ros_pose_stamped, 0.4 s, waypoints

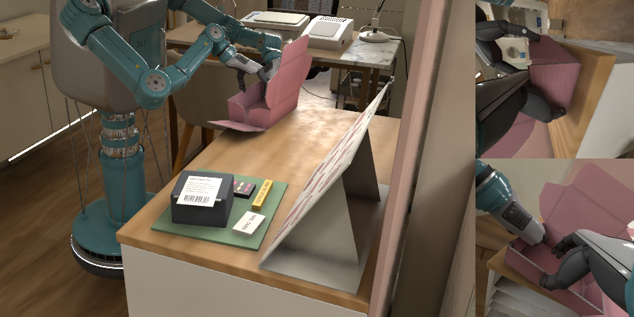R 522 32 884, 16 19 -97, 99 -9 14, 55, tips 15 11 124, 21 82 125, 4 82 125. L 610 104 845, 70 -13 -70, 12 99 -6, 7, tips 18 -33 124, 21 -55 125, 3 -55 125. Base. Camera 1072 -1476 1486, -33 82 -47, 93 38 1
right_pose: {position: {x: 0.5221, y: 0.0321, z: 0.8844}, orientation: {x: -0.728, y: -0.674, z: -0.123, w: 0.017}}
right_gripper: {position: 0.0555}
right_thumb: {thumb_x: 0.0150, thumb_y: 0.0112, thumb_z: 0.1244}
right_index: {index_x: 0.0210, index_y: 0.0816, index_z: 0.1251}
right_middle: {middle_x: 0.0041, middle_y: 0.0817, middle_z: 0.1253}
left_pose: {position: {x: 0.6101, y: 0.1042, z: 0.8449}, orientation: {x: 0.043, y: 0.922, z: -0.050, w: 0.382}}
left_gripper: {position: 0.0067}
left_thumb: {thumb_x: 0.0182, thumb_y: -0.0333, thumb_z: 0.1244}
left_index: {index_x: 0.0214, index_y: -0.0546, index_z: 0.1255}
left_middle: {middle_x: 0.0035, middle_y: -0.0554, middle_z: 0.1250}
base: {forward: 0.0000, left: 0.0000, turn_left: 0.000}

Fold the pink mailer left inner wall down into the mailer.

right_pose: {position: {x: 0.5239, y: 0.0321, z: 0.8843}, orientation: {x: -0.725, y: -0.677, z: -0.126, w: 0.020}}
right_gripper: {position: 0.0547}
right_thumb: {thumb_x: 0.0151, thumb_y: 0.0122, thumb_z: 0.1244}
right_index: {index_x: 0.0210, index_y: 0.0818, index_z: 0.1251}
right_middle: {middle_x: 0.0041, middle_y: 0.0818, middle_z: 0.1253}
left_pose: {position: {x: 0.6100, y: 0.1033, z: 0.8440}, orientation: {x: 0.043, y: 0.922, z: -0.051, w: 0.382}}
left_gripper: {position: 0.0000}
left_thumb: {thumb_x: 0.0181, thumb_y: -0.0386, thumb_z: 0.1229}
left_index: {index_x: 0.0213, index_y: -0.0538, index_z: 0.1252}
left_middle: {middle_x: 0.0037, middle_y: -0.0532, middle_z: 0.1241}
base: {forward: 0.0001, left: 0.0000, turn_left: 0.000}
